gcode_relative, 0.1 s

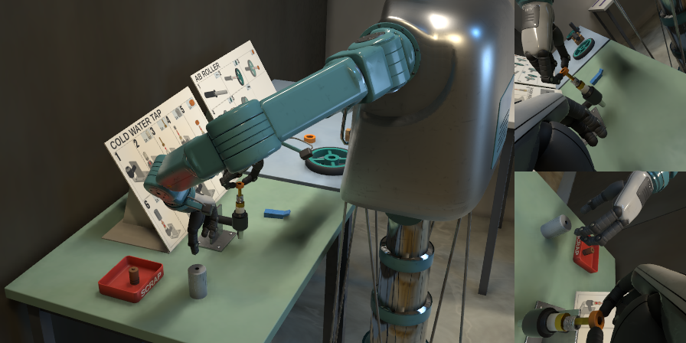R 378 130 160, 36 -20 -91, 51 86 1, 8, tips 18 31 106, 18 62 107, 6 44 68. L 361 320 123, 0 0 -100, -8 100 0, 51, tips 15 -14 124, 21 -80 125, 4 -80 125. Base. Camera -300 1354 886, 41 -80 -44, -89 -45 -1

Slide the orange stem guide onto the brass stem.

T1 G91 G1 X0.1 Y0.1 Z-2.9 A0.0 B0.0 C0.0 S5.4
T2 G91 G1 X0.0 Y0.0 Z0.0 A0.0 B0.0 C0.0 S51.4
